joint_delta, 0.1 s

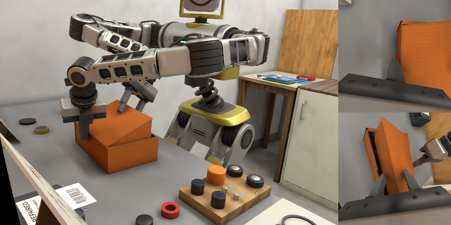R joints 96 16 -110 137 -140 88 40, 347 -2 109, 64 19 -74, 76 -9 64, 50. L joints 89 14 -102 70 -68 68 -56, 488 -17 66, -14 -33 -94, -95 30 4, 0. Torso joints 331. Base. Camera 850 695 391, -67 -68 -30, -73 69 5

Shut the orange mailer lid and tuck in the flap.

R500530533483587443459508 L501500500500500501500500
